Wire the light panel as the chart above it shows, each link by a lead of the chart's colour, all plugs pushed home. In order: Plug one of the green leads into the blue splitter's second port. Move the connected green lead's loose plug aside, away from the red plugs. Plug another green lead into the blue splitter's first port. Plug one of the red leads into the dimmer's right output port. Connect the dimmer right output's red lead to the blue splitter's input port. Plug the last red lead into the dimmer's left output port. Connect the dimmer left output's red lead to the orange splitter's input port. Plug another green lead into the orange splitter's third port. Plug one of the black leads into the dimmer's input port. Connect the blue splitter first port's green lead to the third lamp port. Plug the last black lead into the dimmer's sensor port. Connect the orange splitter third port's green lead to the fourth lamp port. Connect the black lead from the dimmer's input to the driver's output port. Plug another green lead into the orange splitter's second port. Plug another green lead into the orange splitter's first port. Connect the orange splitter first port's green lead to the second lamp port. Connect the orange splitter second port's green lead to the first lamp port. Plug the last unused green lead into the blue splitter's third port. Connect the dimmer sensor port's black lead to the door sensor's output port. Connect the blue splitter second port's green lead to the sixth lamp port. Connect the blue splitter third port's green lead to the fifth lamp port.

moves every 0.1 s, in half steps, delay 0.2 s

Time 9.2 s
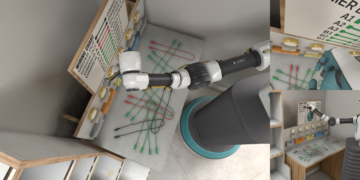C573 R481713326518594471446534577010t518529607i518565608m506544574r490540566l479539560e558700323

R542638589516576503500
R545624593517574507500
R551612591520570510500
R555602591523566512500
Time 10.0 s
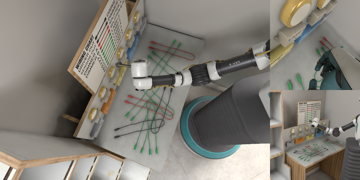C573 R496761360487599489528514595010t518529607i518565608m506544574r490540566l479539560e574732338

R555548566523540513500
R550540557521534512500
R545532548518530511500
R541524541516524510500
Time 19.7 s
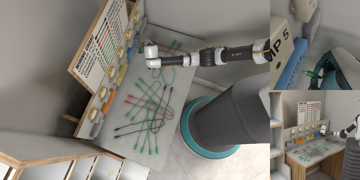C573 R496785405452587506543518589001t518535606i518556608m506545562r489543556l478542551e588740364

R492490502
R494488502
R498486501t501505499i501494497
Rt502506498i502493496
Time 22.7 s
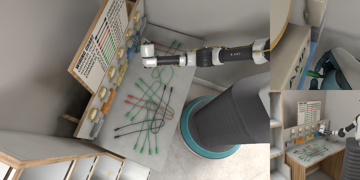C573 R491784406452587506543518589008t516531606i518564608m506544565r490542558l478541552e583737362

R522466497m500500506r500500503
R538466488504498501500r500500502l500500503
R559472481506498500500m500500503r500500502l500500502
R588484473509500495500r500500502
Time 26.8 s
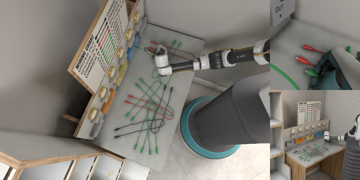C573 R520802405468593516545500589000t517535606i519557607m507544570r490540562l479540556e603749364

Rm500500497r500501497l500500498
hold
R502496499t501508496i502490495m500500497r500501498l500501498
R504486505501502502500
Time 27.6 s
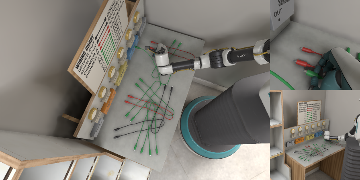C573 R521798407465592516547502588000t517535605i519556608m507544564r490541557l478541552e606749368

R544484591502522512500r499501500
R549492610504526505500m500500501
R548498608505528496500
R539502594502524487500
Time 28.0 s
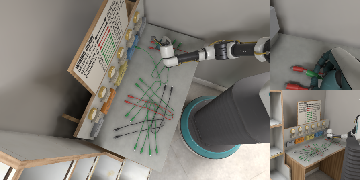C573 R528794422460589522557506582001t517535606i519557609m507545563r490542556l478541551e612745381

R525508570498518482500
R514518537494510483500t501506497i501493496
R511526513494504489500t501505498i501494497m500500499
R506526500i500495497
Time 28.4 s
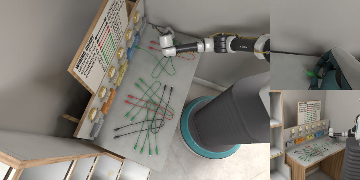C573 R534796437471592526567500574001t517535606i519557609m507545564r490542556l478541551e608741385

R503518497497500499500
R501508497
R501504497t501503499i501496498m500500501
Rt500501499i500499499m500500501
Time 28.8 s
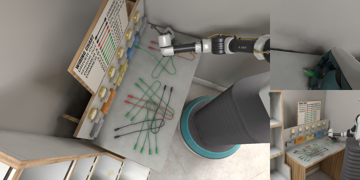C573 R535801437474593524567500574001t517535606i518557609m507545563r490542556l478541551e606741383

R501498497t500499500i500501500m500500499
Rt500497500i500503500m500500499
Rt500495500i500504500
hold
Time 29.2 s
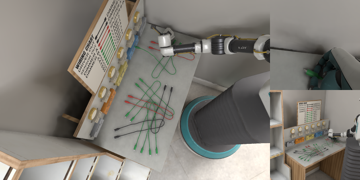C573 R535801437473593524567500574004t517533606i518559609m507545563r490542556l478541551e606741383

Rt500499500
Rt500501500i500501500
R501494497t500499500i499505499m500499503r500499502l500499501
R501486497t500499500m500499506r500499504l500499504
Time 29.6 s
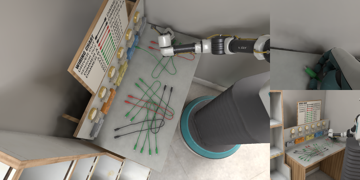C573 R535801437473593524567500574008t517530606i518562609m507545562r490542556l478541551e606741383

R503472497i499503499l500499503
R513462489m500500506r500499506l501499505
R528458476i500499500m500500506l501499504
R538466467r500499505l501499504
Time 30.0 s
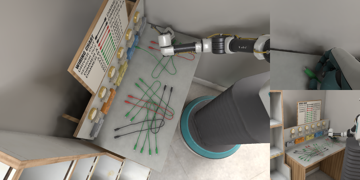C573 R535798436473593524567501574011t517529606i517566608m507544569r490541561l478540555e608741385

R538478467r500500502
R524488477m499500501r500500502
Rl500500501
Rm500500501
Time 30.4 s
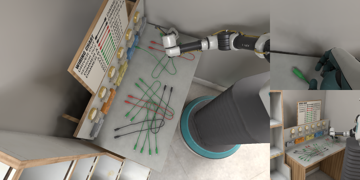C573 R541793431473593524567501574010t517529606i517565608m506544573r490540565l479539559e617740390

hold
hold
hold
R509486495502500499500
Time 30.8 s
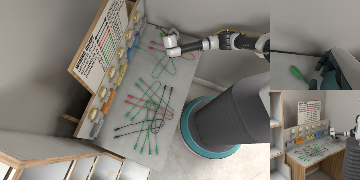C573 R541793431473593524567501574010t517529606i517565608m507544574r490540566l478539560e617740390

R514472491
R509454495
R499442503
R491442505
R492452502
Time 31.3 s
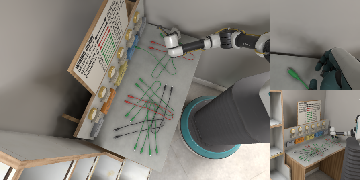C573 R543788430474593524567500574010t517529606i517565608m507544574r490540566l478539560e618737394

R496472499
hold
R499494498
hold
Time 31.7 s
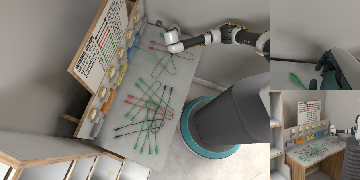C573 R542781431474593524567500574010t517529606i517565608m507544574r490540566l478539560e618734397

hold
hold
hold
R499498498
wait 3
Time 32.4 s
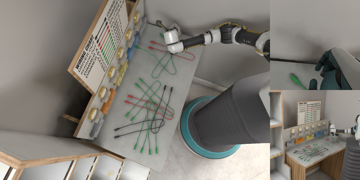C573 R541781431474593524567500574010t517529606i517565608m507544574r490540566l478539560e617735396

hold
B504504499
B512512497
R498496494500500500500 B522520494
R494494489 B530528492
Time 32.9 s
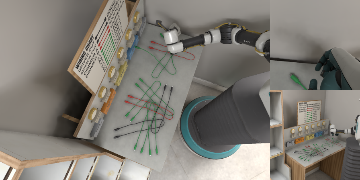C573 R541781430473593524568500574010t517529606i517565608m507544574r490540566l478539560e616735394

B537535490
B543541489
B547545487
R501498502 B550548486
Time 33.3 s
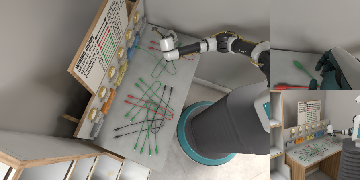C573 R533781415474593525570500572010t517529606i517565608m507544574r490540566l478539560e608735379

B551548486
B550546487
B547544488
B543540488
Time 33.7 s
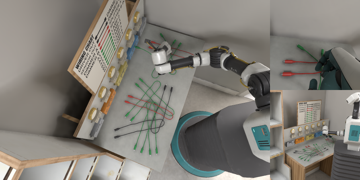C573 R523781396475593526572500569010t517529606i517565608m507544574r490540566l478539560e596734357

B536534490
B529528492
B521521494
B512511497
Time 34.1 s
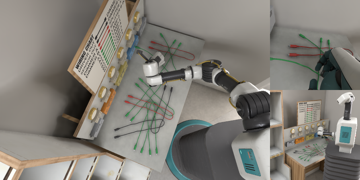C573 R513781382476593527574500567010t517529606i517565608m507544574r490540566l478539560e586734341

hold
hold
hold
hold
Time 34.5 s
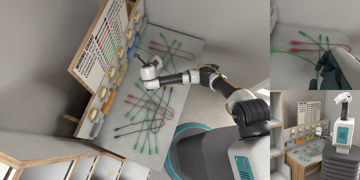C573 R512781380476593527575500566010t517529606i517565608m507544574r490540566l478539560e584734338

hold
hold
hold
hold
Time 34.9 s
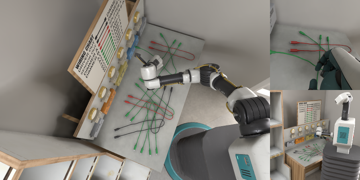C573 R512781379476593527575500567010t517529606i517565608m507544574r490540566l478539560e584734337

R500484489502500499500
R495474474505498498500
R487478447504494500500
R483496422503490501500
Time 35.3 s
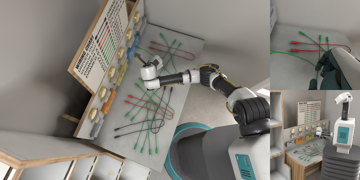C573 R512779378477593528574499567010t517529606i517565608m507544574r490540566l478539560e584735337

R478522401497490503500
R474540391495490502500
R472554403495492502500
R476558427497494499500
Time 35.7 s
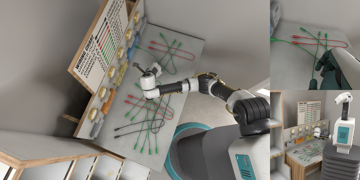C573 R508782361474593525570500571010t517529606i517565608m507544574r490540566l478539560e582745324

R483554457
R488542479502498499500
R494524492
hold
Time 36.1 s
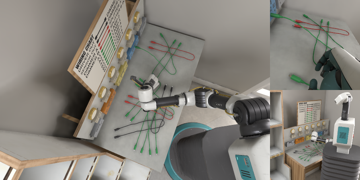C573 R504792352474594524568500573010t517529606i517565608m507544574r490540566l478539560e579751311

hold
hold
hold
R490504511500502500500
R479512522500504500500
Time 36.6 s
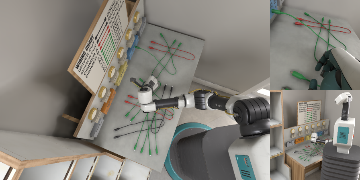C573 R504793351473593524568500573010t517529606i517565608m507544574r490540566l478539560e579751310

R470518531500506500500
R471518528500508500500
R480520518
R492520508
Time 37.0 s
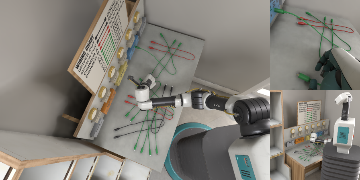C573 R499797357475593525571500570010t517529606i517565608m507544574r490540566l478539560e572750310

R506514504
R510506507
R510504507
R506506504
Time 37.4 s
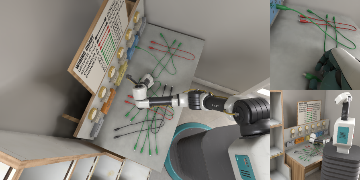C573 R499800358475593525571500570010t517529606i517565608m507544574r490540566l478539560e571749310

R504506498
R501504497
R501500497
hold
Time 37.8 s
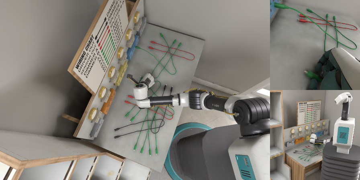C573 R499801359475593525571500570010t517529606i518565608m507544574r490540566l478539560e571749310

hold
Rt500505500i501495500
hold
hold
Ri500496500
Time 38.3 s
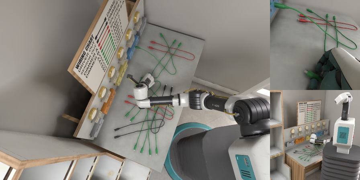C573 R499802359475593525571500570005t518532606i518562607m507544574r490540566l478539560e571749310

Ri500496501
Rt500501501i500496501
Rt500500499i500499499r500500499
Rt501504497i501496497m500500497r500500497l501500498
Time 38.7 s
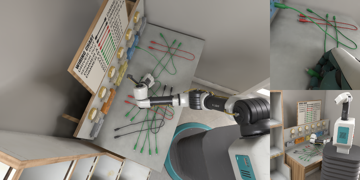C573 R499801359475593525571500570003t518534606i518559608m507544574r490540566l478539560e571749310

Rt501508495i502493495
Rm500500497r500500497l501501497
Rt501507498i501494498m500500497r500500497l501500497
Rt500503500i500496500m500500497
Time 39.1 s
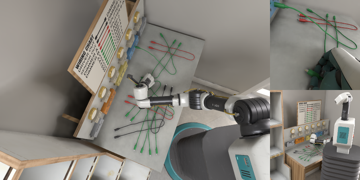C573 R499802358475593525571500570000t518535604i519557606m507544571r490540563l479539558e571749310

Rt500502500i499497500m500500497r500500497l500500498
Rt500503499i500497499m500500497r500500497l500500498
Rt501504498i501496498m500500497l500500498
Rt501506497i501495497m500500497r500501497l500501498
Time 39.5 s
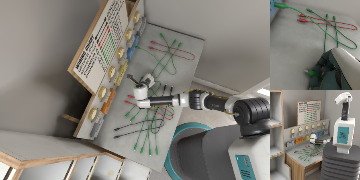C573 R499802359475593525571500570001t518535606i519557607m507544568r490540561l479539555e571749310

Ri501494497m500500497l500501498
Rt501507497
Rt501508497i501493497m500501498r500501499l500501499
R501494497t501509496i501491496l500501499
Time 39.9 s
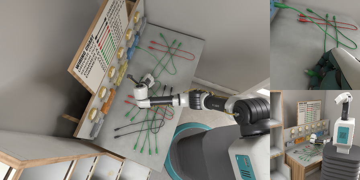C573 R499802358475593525571500570000t518535605i519557607m507544564r490541557l478540552e571749310

R501488497r500501499
R502478499r500501499l500501499
R500468500t501506498i501494498
R502454504502498499500t501504498i501496498r500501499
R501438508503496501500
